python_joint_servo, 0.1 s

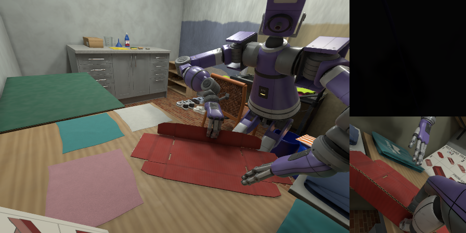R joints 97 39 -92 122 30 -42 46, 448 48 38, 16 23 -96, 55 79 28, 0, tips 16 40 124, 18 53 126, 5 52 124, -13 49 122. L joints 98 48 -50 63 83 -98 -75, 563 372 97, -3 34 -94, -8 93 34, 30, tips 56 -104 75, 27 -144 97, 4 -153 102, -17 -144 100. Torso joints 374. Base. Camera 934 393 406, -54 -70 -46, -81 57 8
right.servo_j([1.695, 0.689, -1.608, 2.125, 0.529, -0.726, 0.809])
right.gripper.move(0.000)
right.move_thumb(0.016, 0.040, 0.124)
right.move_index(0.018, 0.053, 0.126)
right.move_middle(0.005, 0.052, 0.124)
right.move_ring(-0.013, 0.049, 0.122)
left.servo_j([1.706, 0.846, -0.880, 1.100, 1.447, -1.713, -1.312])
left.gripper.move(0.030)
left.move_thumb(0.056, -0.104, 0.075)
left.move_index(0.027, -0.144, 0.097)
left.move_middle(0.004, -0.153, 0.102)
left.move_ring(-0.017, -0.144, 0.100)
torso.move(0.374)
base.move(0.000, 0.000, 0.000)

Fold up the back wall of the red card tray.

right.servo_j([1.668, 0.697, -1.601, 2.128, 0.489, -0.711, 0.817])
right.gripper.move(0.001)
right.move_thumb(0.019, 0.067, 0.111)
right.move_index(0.019, 0.033, 0.117)
right.move_middle(0.005, 0.045, 0.121)
right.move_ring(-0.012, 0.047, 0.120)
left.move_index(0.027, -0.143, 0.097)
left.move_middle(0.004, -0.153, 0.101)
left.move_ring(-0.017, -0.146, 0.097)
